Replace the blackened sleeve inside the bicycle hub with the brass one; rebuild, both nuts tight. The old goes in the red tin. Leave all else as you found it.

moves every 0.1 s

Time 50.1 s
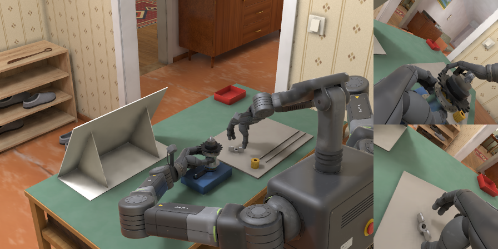C529 R550730633500600500446500584067t515507625i524590626m506587626r490541561l479540555e641668604 L520725595595515526526500404034t515477624i524428626m506428625r490457556l478458551e469699485

R500447499i500507499e502479495
R500447499m500505500r500500502l500499503e502481495
R500448498r500500502e500482495
R498448496r500500502e496481495
R493451492500499500500r500500502l500501501e492481495
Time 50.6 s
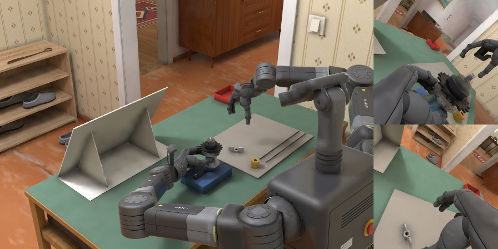C529 R549702632500600500446500584080t515499625i524594625m506594626r490541564l479539559e642658601 L520725595595515526526500404034t515477624i524428626m506428625r490457556l478458551e469699485

R482466480500495500500r500500502e485484497
R471483467500491500500e478489499
R466495461500490500500e473490499
R464500459500490500500
R464500459500490500500
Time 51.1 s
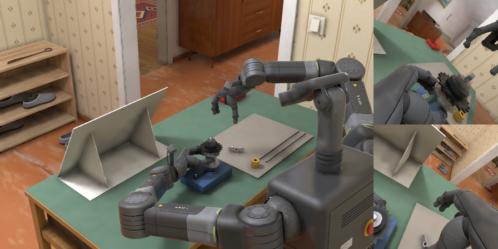C529 R533696615500600500433500574080t515499625i524595625m506594626r490541566l479539559e631651600 L520725595595515526526500404034t515477624i524428626m506428625r490457556l478458551e469699485

R465502459500489500500
R465501459500489500500e468493495
R468501462500491500500
R479500476500494501500
R493500491
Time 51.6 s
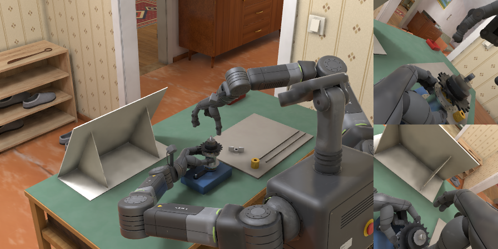C529 R518697598500600500423500563080t515499625i524595625m506594626r490541566l479539559e616649598 L520725595595515526526500404034t515477624i524428626m506428625r490457556l478458551e469699485

hold
Lt505463485m499517494
R501500499
R500510499
R501522499
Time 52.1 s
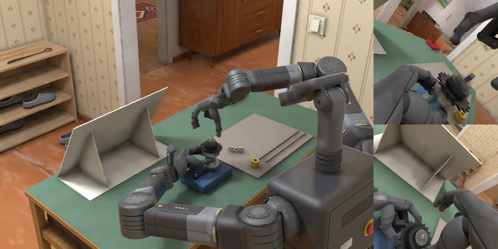C529 R518700598500600500423500563080t515499625i524595625m506594626r490541566l479539559e616650598 L520725595595515526526500404034t516477624i524428626m506428625r490457556l478458551e469699485

R501525500
R501522500
R497514503
R491504507
R492499509e491499498
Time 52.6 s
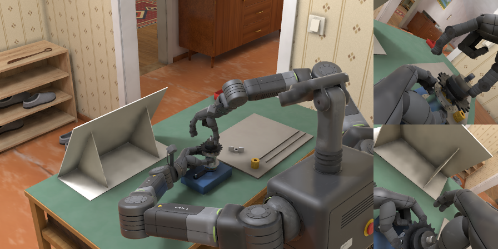C529 R516708600500600500423500563083t515496624i524595625m506594626r490541566l479539559e614654600 L520725595595515526526500404034t516477624i524428626m506428625r490457556l478458551e469699485

R498499509e497499499
R500498510t500505500
R499499510t499508501
R496498509t499510501
R493498508t499511501
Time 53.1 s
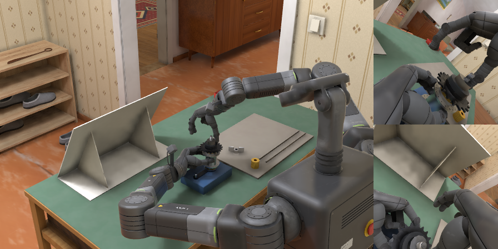C529 R515709605500600500423500563085t512494623i524595625m506594626r490541566l479539559e613655600 L520725595595515526526500404034t516477624i524428626m506428625r490457556l478458551e469699485

R494498504t502512501
Rt505510501
Rt506509501
Rt507507502
Rt508506502
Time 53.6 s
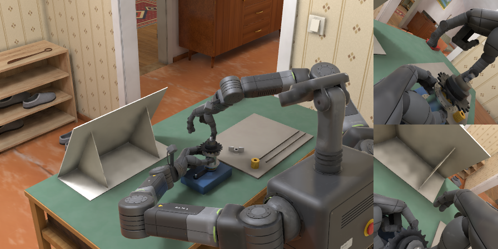C529 R514708606500600500422500563078t511501624i524595625m506594626r490541566l479539559e612655600 L520725595595515526526500404034t516477624i524428626m506428625r490457556l478458551e469699485

R495499497
R490499497t509504501
R488499494t510503501
R489499490
R492500485t512499500
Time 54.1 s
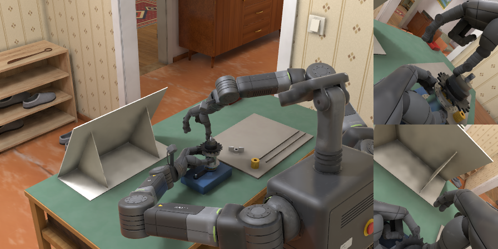C529 R510708605500600500422500563071t513509625i524595625m506594626r490541566l479539559e609655599 L520725595595515526526500404034t516477624i524428626m506428625r490457556l478458551e469699485

R497500483t512495500
R503500485t509491499
R507500488t505489499
R511500492t501487499
R513500496t497490499
